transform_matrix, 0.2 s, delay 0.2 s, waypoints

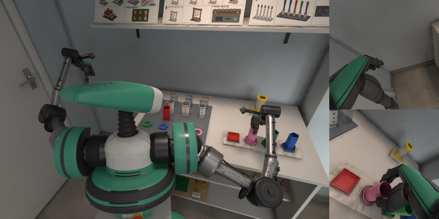R 336 -599 104, -1 0 -100, 95 -32 -1, 35, tips 15 21 124, 24 70 125, 6 71 125, -10 43 56, -22 41 51. L 669 328 287, 0 0 -100, -100 0 0, 96, tips 15 12 123, 21 -106 124, 4 -106 125, -13 -107 122, -28 -104 102. Base. Camera -380 -150 784, 81 2 -59, -1 -100 -5
right matrix: 0.324 0.946 -0.010 0.336 0.946 -0.324 -0.004 -0.599 -0.008 -0.008 -1.000 0.104; gripper: 0.035; thumb: 0.015 0.021 0.124; index: 0.024 0.070 0.125; middle: 0.006 0.071 0.125; ring: -0.010 0.043 0.056; little: -0.022 0.041 0.051
left matrix: -0.002 -1.000 -0.003 0.669 -1.000 0.002 0.000 0.328 0.000 0.003 -1.000 0.287; gripper: 0.096; thumb: 0.015 0.012 0.123; index: 0.021 -0.106 0.124; middle: 0.004 -0.106 0.125; ring: -0.013 -0.107 0.122; little: -0.028 -0.104 0.102
base: 0.000 0.000 0.000

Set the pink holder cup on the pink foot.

right matrix: 0.326 0.945 0.002 0.336 0.945 -0.326 -0.004 -0.599 -0.003 0.003 -1.000 0.096; gripper: 0.020; thumb: 0.017 0.040 0.120; index: 0.023 0.062 0.123; middle: 0.006 0.063 0.122; little: -0.021 0.041 0.052
left matrix: 0.001 -1.000 -0.001 0.669 -1.000 -0.001 0.000 0.329 0.000 0.001 -1.000 0.286
